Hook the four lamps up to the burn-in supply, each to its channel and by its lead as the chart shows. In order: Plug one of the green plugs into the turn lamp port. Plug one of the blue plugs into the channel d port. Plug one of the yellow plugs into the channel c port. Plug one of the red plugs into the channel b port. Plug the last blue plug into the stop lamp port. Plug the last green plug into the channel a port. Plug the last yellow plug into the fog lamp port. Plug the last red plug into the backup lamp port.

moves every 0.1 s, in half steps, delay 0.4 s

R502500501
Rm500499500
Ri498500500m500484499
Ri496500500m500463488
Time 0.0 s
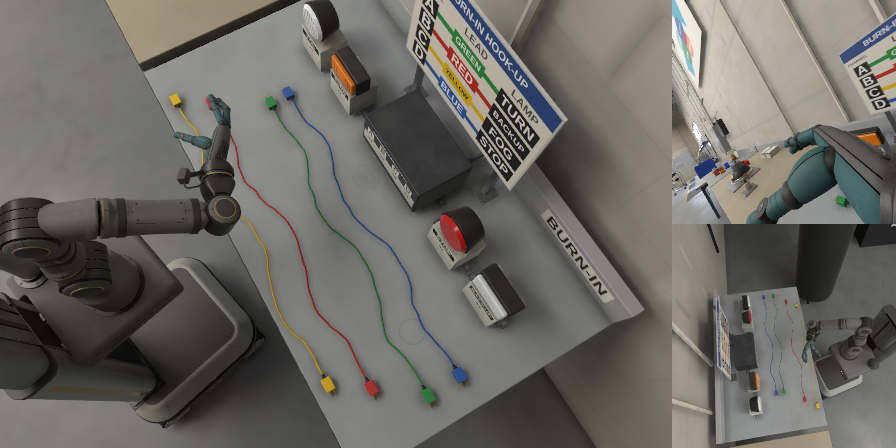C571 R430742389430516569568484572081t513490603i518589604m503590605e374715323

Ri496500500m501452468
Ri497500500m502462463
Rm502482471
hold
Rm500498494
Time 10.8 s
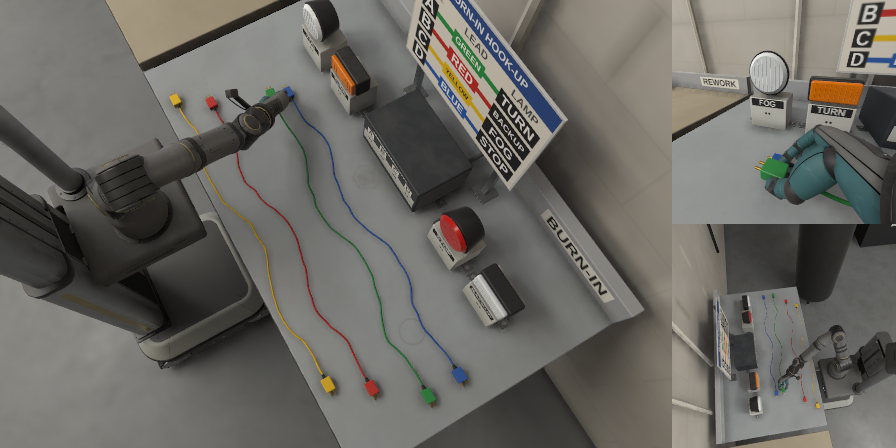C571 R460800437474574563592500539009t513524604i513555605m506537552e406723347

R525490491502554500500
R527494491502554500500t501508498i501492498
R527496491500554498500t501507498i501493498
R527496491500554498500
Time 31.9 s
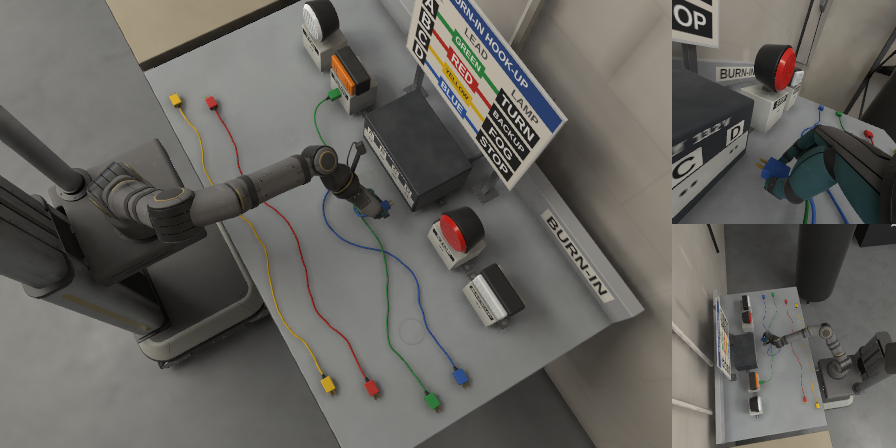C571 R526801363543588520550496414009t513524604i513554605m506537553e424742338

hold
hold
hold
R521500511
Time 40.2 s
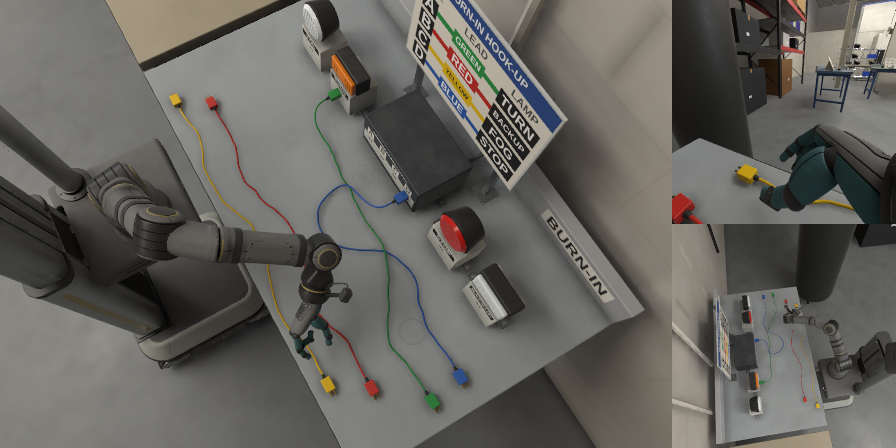C571 R489797281537571440415500448024t513514604i513564605m505536562e418742329

hold
hold
hold
R502498502
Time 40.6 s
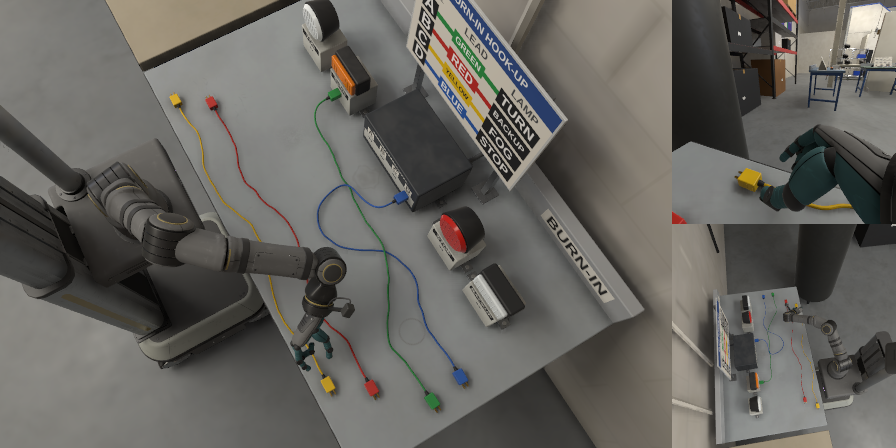C571 R489801276534570438412500452024t513514604i513564605m505536562e421747328

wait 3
R508510489t500503500i500497500
R513520476
R519532464t501509499i501491499m500500499
R519536460500498500500t500502500i500498500m500500501
R517536464t500507499i500492499m500500499
R516534470t499497500i499503500m500500501
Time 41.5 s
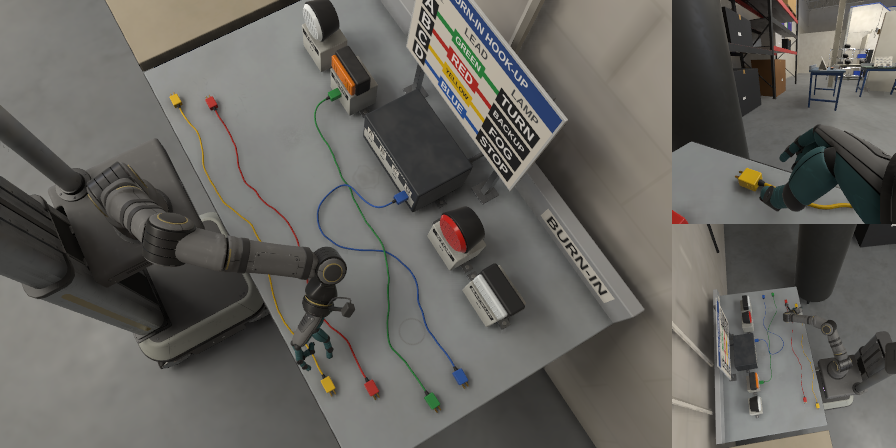C571 R490801276534570438413500451023t513514604i513564605m505536562e421747328

R513530476
R511528481
R508518487
hold
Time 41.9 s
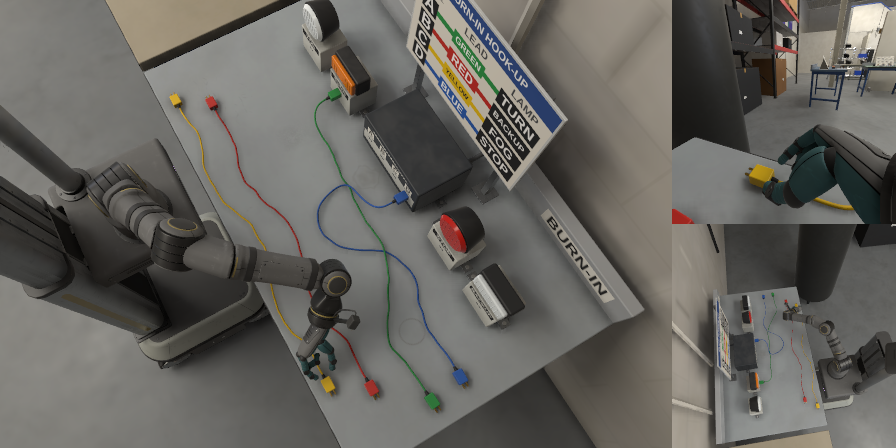C571 R492806270535571438413500451015t513519604i513559605m505536562e424753326

hold
Rt500502500i500498500
Rt500504500i500496500
Ri500496500
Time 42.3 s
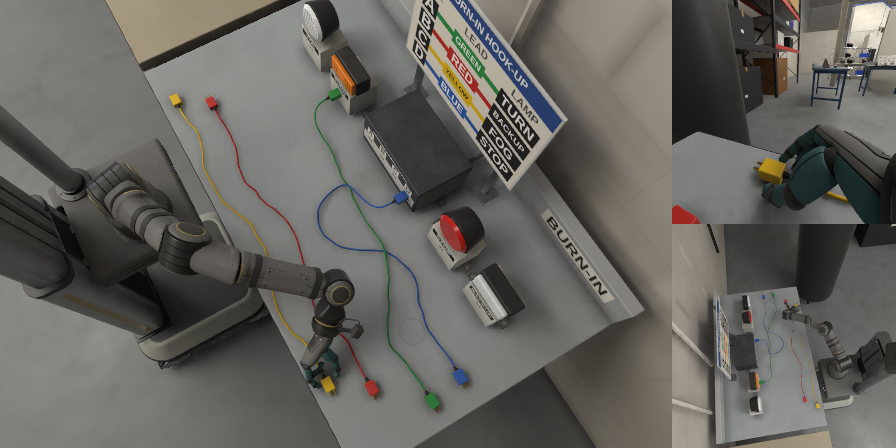C571 R494810267535571438413500451019t513517604i512561605m505536562e427757326

Rt500504500i500496500
Ri500496500
Rt500503500i500496500
Ri500495500
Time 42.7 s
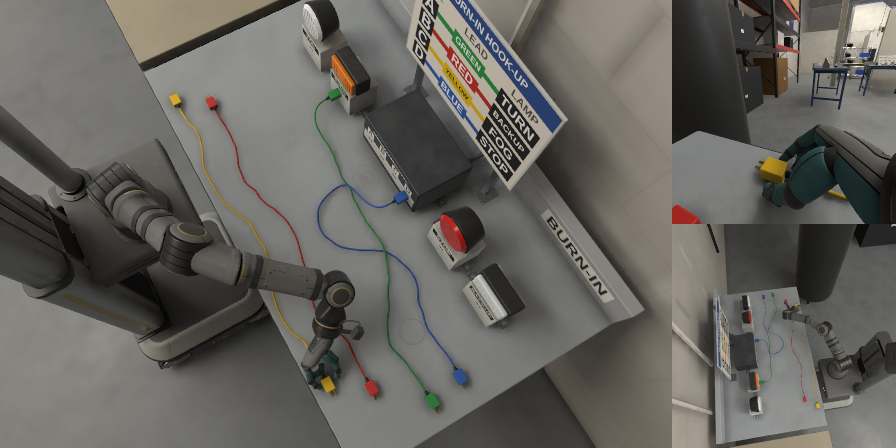C571 R494811266535570438413500451017t513518604i513560605m505536562e427758326

Rt500503500i500495500
Rt500499501i500499500
Rt500505499i501494498m500501499
Rt501512497i502488496m500500498
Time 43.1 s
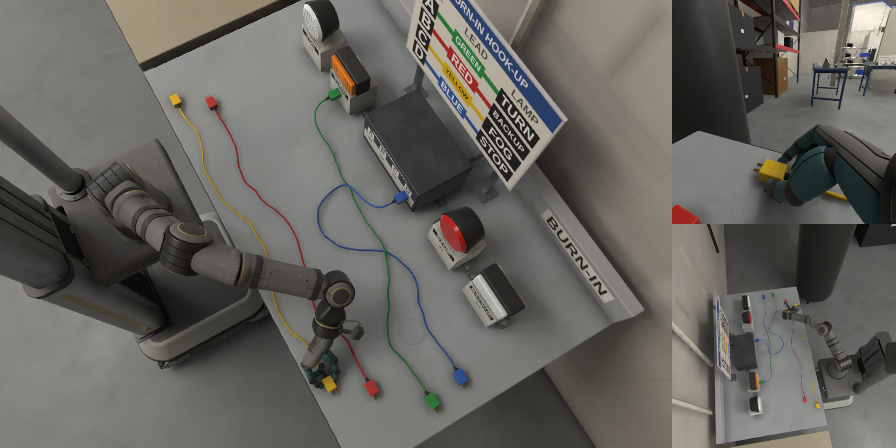C571 R494811266535570438413500451011t513522604i513556605m505536562e427758326

Rt502518494i503484494m500500497
hold
Ri502484495m500500497
Ri502484494
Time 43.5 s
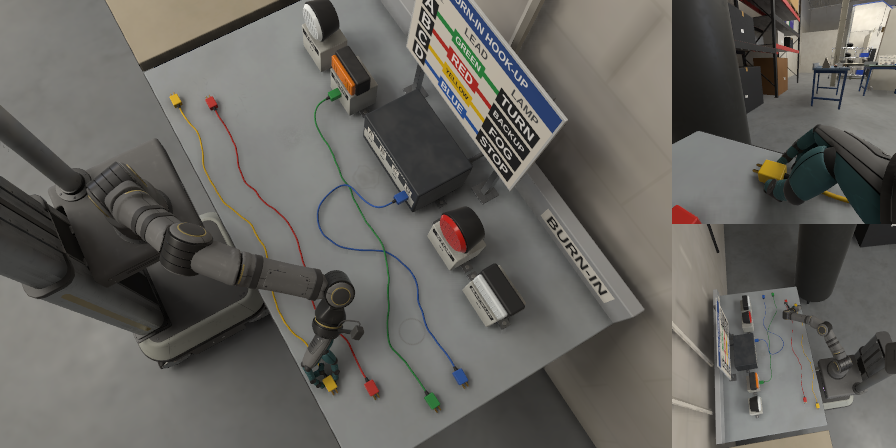C571 R494811266535570438413500451010t513522604i513553605m505536562e427758326

Rm500500497
hold
hold
R502472502m500500498e494494497
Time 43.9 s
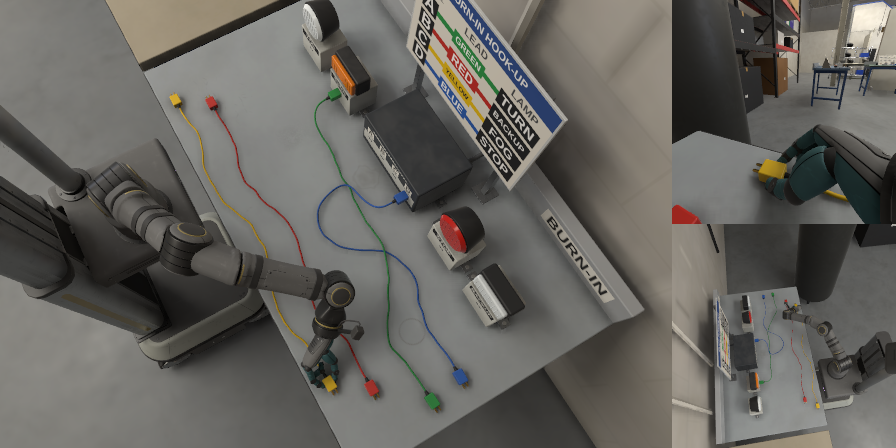C571 R494811266535570438413500451008t513524604i513553605m505536558e427758326

R501446506500498500500
R503420523500490500500
R506412545500482500500m500501498
R512426574500468500500
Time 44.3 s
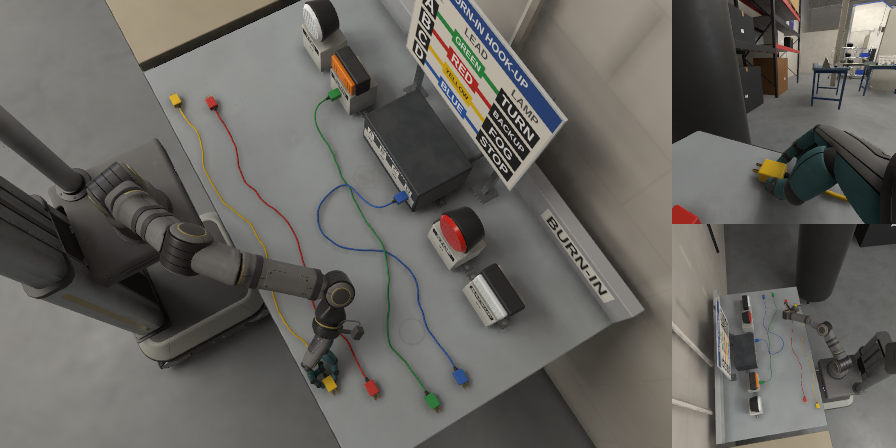C571 R494811266535570438413500451008t513524604i514553605m505536556e427758326

R516448597500460500500
R518470611500452500500
R519484619500450500500
R518490621500448500500
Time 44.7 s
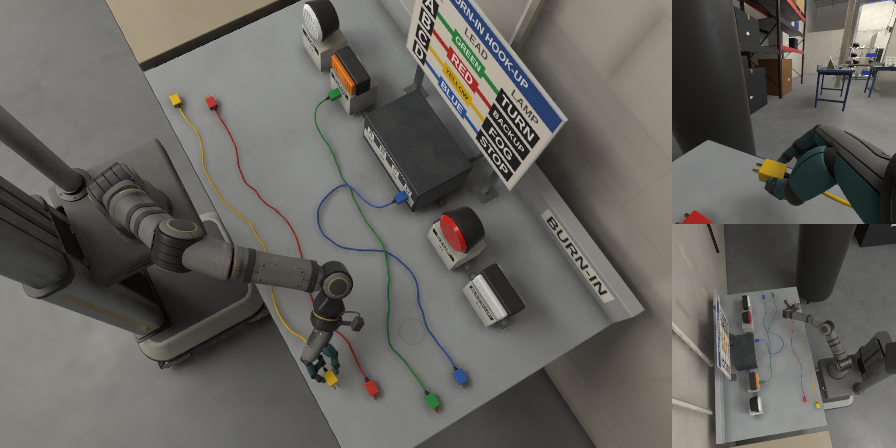C571 R495800270538570440416500446008t513524604i514553605m505537554e424752326

R518494621500448500500e463452519
R520494622502448500500
R520496622502448500500
R520496622502448500500
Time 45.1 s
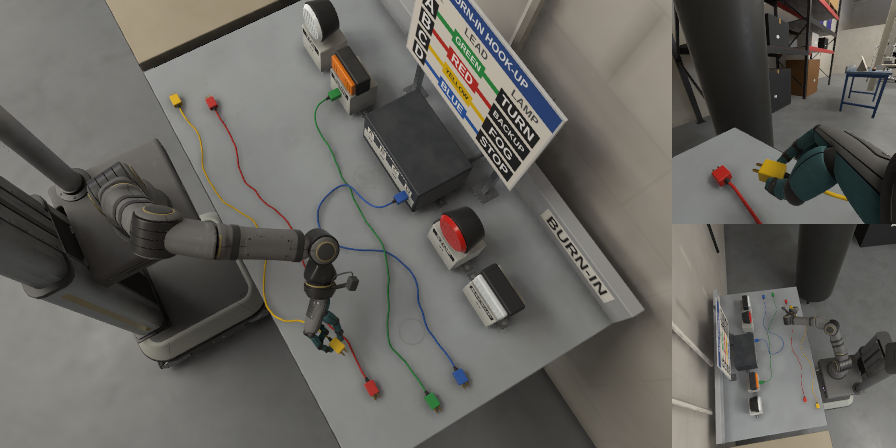C571 R498795285550570449429500429008t513524604i514553605m505537553e417741329

R520496622500448500500
R521498620500448500500
R523498620500448500500e484482516
R523500620500446502500
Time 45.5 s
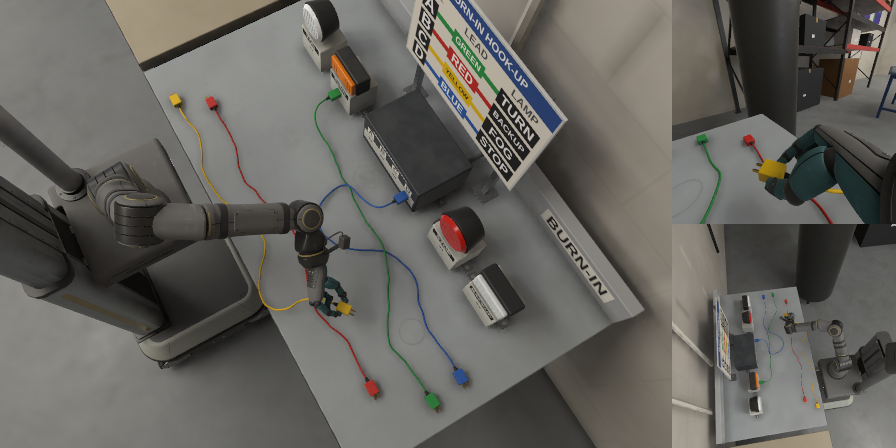C571 R502794306564570467454500411008t513524604i514553605m505537553e412734333

R523500620502448502500
R523502620500446500500
R523502620502448500500
R525502620500446500500t503516495e505500505
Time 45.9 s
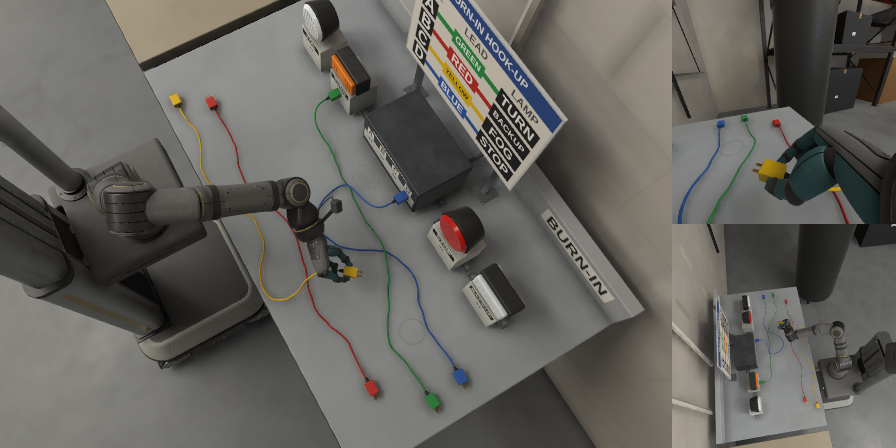C571 R506793325570570486480500402008t513524604i514553605m505537553e409729337

R525504618500448500500
R527506618500448500500
R529512619500450500500
R536520610502454500500
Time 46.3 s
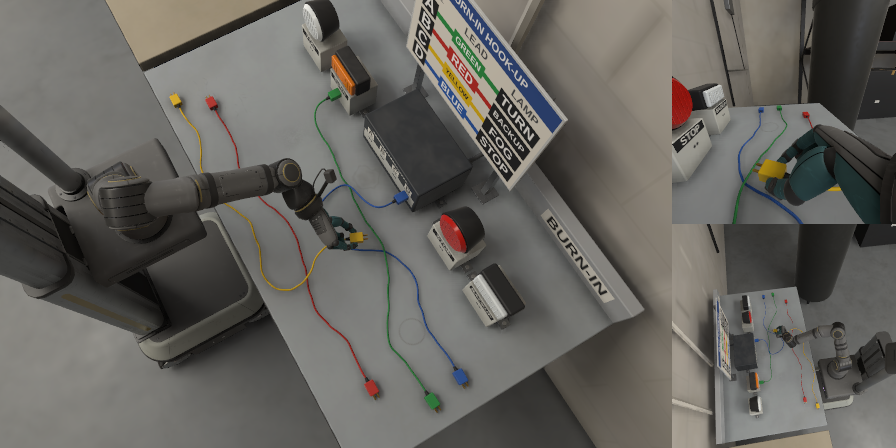C571 R509794344571570506508500400008t513524604i514553605m505537553e408728339

R542528598502462500500
R544536576502474500500e557544499
R543538556500484500500
R532532532
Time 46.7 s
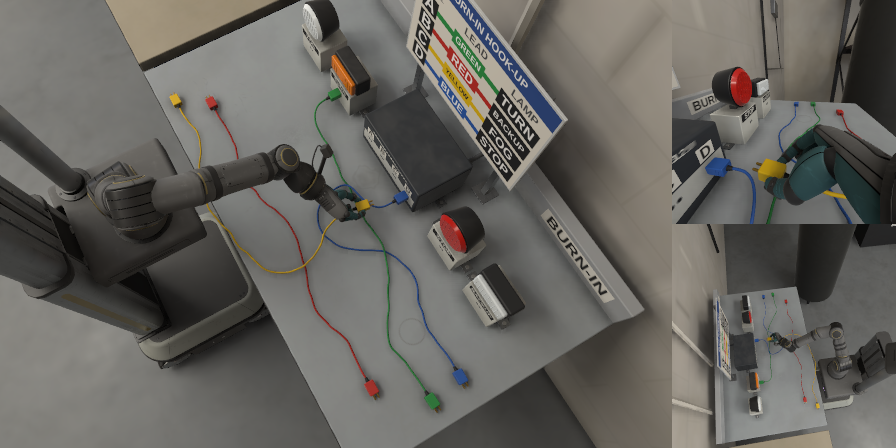C571 R513795363567570525535500406009t514524604i514553605m505537553e411729339

hold
hold
hold
hold
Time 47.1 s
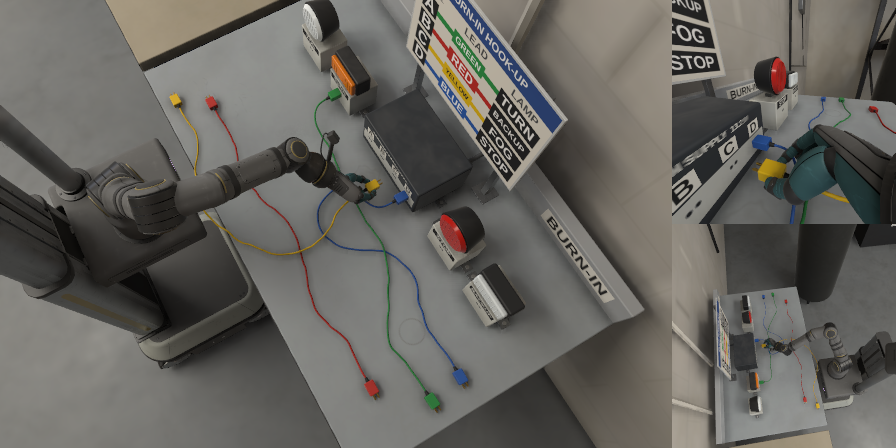C571 R520800375562570534548500412009t514524604i514553605m505537553e419735339

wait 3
R515500508498502502500
R528500514496502501500
R534500519
R530500516496502501500
